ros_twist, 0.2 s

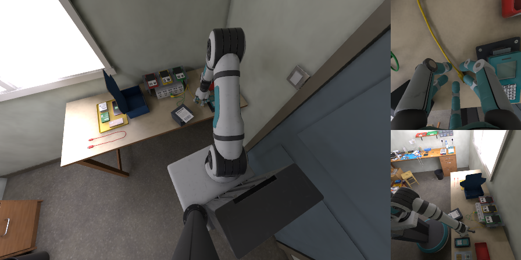R 588 -181 888, 15 5 -99, -95 -27 -16, 35, tips 0 -26 147, 24 -8 147, 15 21 147, -15 21 146, -25 -8 146. Base. Camera 0 157 1692, 41 -21 -89, -44 -90 0

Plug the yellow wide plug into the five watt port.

twist: {linear: {x: 0.000, y: -0.011, z: -0.055}, angular: {x: 0.01, y: -0.04, z: 0.00}}
gripper: {position: 0.035}
thumb: {thumb_x: 0.000, thumb_y: 0.000, thumb_z: 0.000}
index: {index_x: 0.000, index_y: 0.000, index_z: 0.000}
middle: {middle_x: 0.000, middle_y: 0.000, middle_z: 0.000}
ring: {ring_x: 0.000, ring_y: 0.000, ring_z: 0.000}
little: {little_x: 0.000, little_y: 0.000, little_z: 0.000}
cmd_vel: {linear: {x: 0.000, y: 0.000}, angular: {z: 0.00}}
